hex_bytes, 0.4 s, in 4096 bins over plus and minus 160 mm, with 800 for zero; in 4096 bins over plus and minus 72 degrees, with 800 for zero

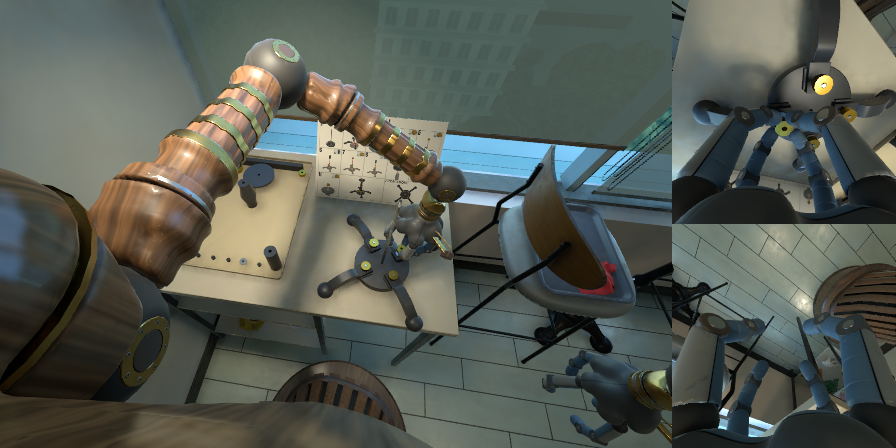R 555 777 30, 0 100 0, -95 0 31, 80, tips 0 -50 179, 50 0 179, 0 50 179, -50 0 179. L 201 765 408, -16 99 -5, -34 -11 -93, 21, tips 0 17 178, 17 0 178, 1 -25 178, -26 -1 178. Base. Camera 1710, 0 84 55, 100 0 0

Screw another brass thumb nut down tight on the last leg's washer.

80080080080080080097E8008008008008008008008008008008008007E57F7816800800800F788008008008008008007F38017F3800800800800800800
